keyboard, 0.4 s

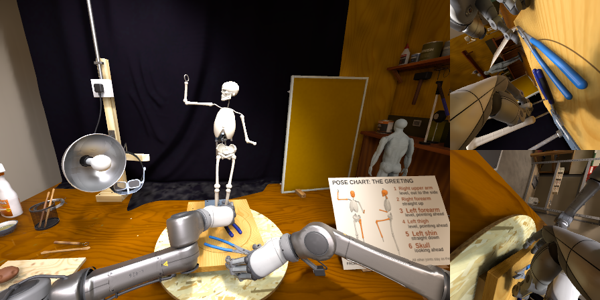R 63 469 453, -40 53 75, -80 20 -57, 80, tips 11 3 134, 25 99 135, -3 100 135, -15 99 131. L -7 402 612, 0 25 97, -100 -3 1, 0, tips 19 -53 132, 26 -58 136, 5 -46 131, -11 -51 132. Base. Head 0 15. Camera 542, 0 26 97, 100 0 0

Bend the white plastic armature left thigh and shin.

R> z2 middle 0 -1 1 ring -1 0 0 L> a6 f1 s28 k7 l1 thumb 0 1 0 ring 0 6 -3
